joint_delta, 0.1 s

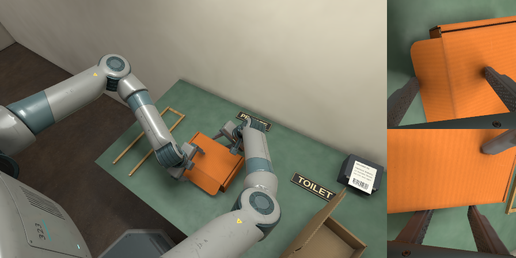R joints 69 12 -90 52 107 -59 20, 713 27 52, -8 53 -85, -13 84 53, 60. L joints 82 14 -117 111 50 -76 29, 546 26 68, 37 6 -93, 92 13 37, 120. Torso joints 814. Base. Camera 302 -337 946, 35 47 -81, 72 -69 -9

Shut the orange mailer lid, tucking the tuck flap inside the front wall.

R501502500503499501502500 L502501507513521497500508 B500500500
